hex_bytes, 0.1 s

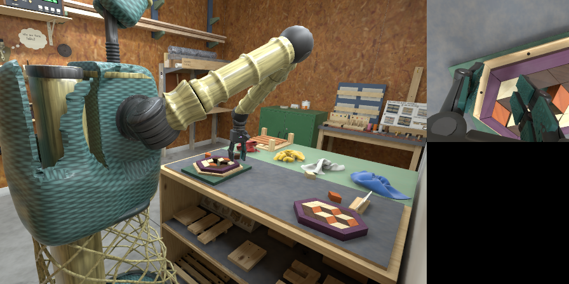R 145 412 1200, 0 100 0, -97 0 -25, 54. Base. Camera 508, 1 27 96, 100 -4 0

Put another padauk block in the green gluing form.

90871B80181380C857851800800800
